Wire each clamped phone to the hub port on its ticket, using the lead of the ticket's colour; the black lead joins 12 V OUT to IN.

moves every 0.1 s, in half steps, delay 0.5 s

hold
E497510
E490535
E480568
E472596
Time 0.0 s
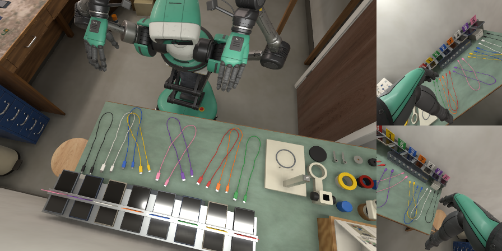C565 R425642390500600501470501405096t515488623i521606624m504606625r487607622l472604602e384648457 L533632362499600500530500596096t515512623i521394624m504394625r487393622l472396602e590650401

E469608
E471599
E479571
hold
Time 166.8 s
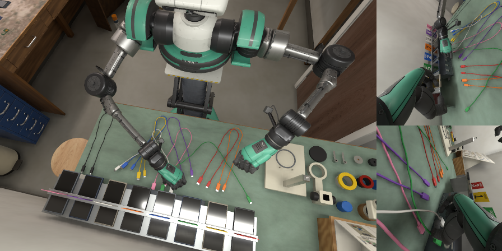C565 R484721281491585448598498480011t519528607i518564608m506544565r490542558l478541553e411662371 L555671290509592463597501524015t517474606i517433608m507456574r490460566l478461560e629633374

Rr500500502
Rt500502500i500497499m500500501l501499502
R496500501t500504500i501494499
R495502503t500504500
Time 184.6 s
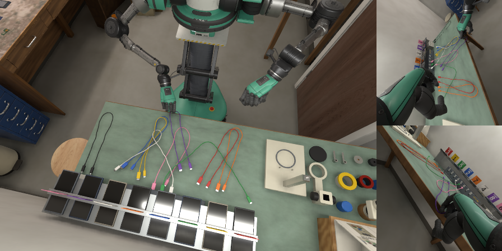C565 R479733383500595468527469409009t518531606i517566609m507544574r490540566l479539559e407676473 L568671353509592463597501524015t517474606i517433608m507456574r490460566l478461560e641633437

hold
R500502498491500496500t500504500i501495500
R501502496484500491500
R501502496479500490500i501495500
R501500496479500490500t500502500i500495500
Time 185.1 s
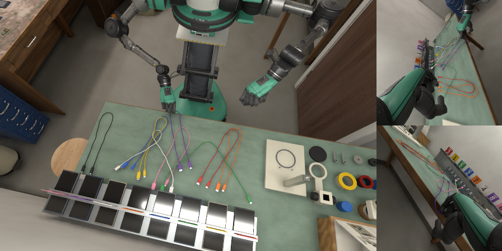C565 R478733383500595469527470409008t518531606i518564608m507544574r490540566l479539559e407676473 L567671353509592463597501524015t517474606i517433608m507456574r490460566l478461560e641633437

R503500495484500491500t500502500i500495500e506510517
R501498496490500494500t500502500i501495500
R502498498495500497500t500502500i501495500
Rt500503500i501495499
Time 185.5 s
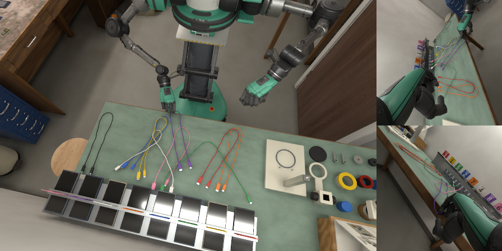C565 R479733382504592461526462411003t518534606i518559608m507544574r490540566l479539559e407677476 L567671353509592463597501524015t517474606i517433608m507456574r490460566l478461560e641633437

Rt500503500i500495499
R500500498t500504500i500496499
Rt500505499
Rt500501499i500499499
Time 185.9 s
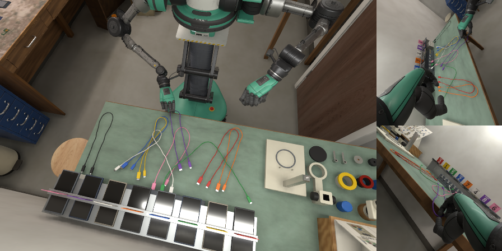C565 R479733381509588453524452416000t518536607i519554608m507544574r490540566l479539559e408679479 L567671353509592463597501524015t517474606i517433608m507456574r490460566l478461560e641633437

Rt500506496i501494496r500500499l500500499
Rt501510494i502490493m500500497r500500497l501500497
Rt502512493i503489492m500500498r500500498l501500498
Rt501508495i502494495
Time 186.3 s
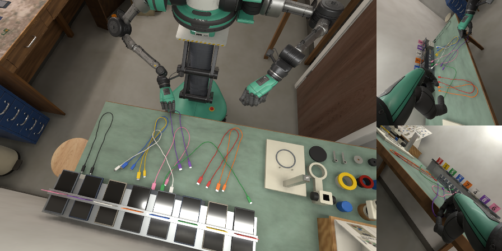C565 R479733380509587452524451416000t517538608i519551609m507544574r490540566l479539559e408679480 L567671353509592463597501524015t517474606i517433608m507456574r490460566l478461560e641633437

Rt500499498i500504498m500500501r500500501l500500501
Rt500493499i498511499m499500503r500500502l500500502
Rt499492500i497512500
Rt499493501i497509501
Ri499503501
Rt500499500i499502501
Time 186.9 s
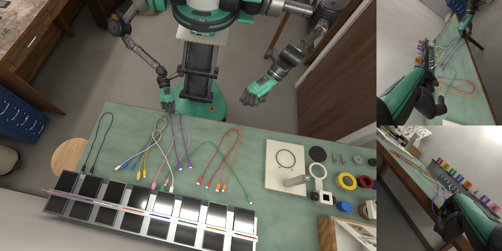C565 R479733380509587452524451416000t518538607i520551608m507544572r490540564l479539557e408679479 L567671353509592463597501524015t517474606i517433608m507456574r490460566l478461560e641633437

hold
Ri499503501
hold
R500502500498500498500
